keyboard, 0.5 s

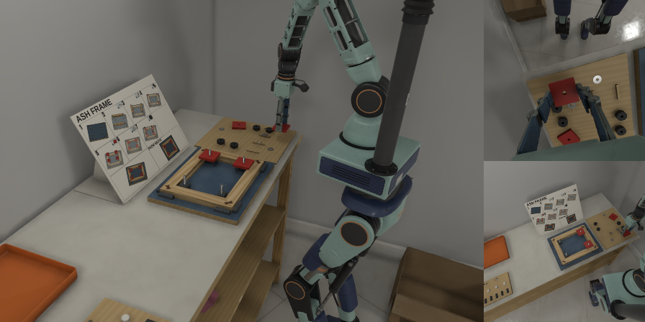R 180 700 1508, 0 100 0, -38 0 -93, 57. Base. Camera 772, 2 50 86, 100 -4 0

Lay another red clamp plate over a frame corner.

> a58 r23 s114 x9
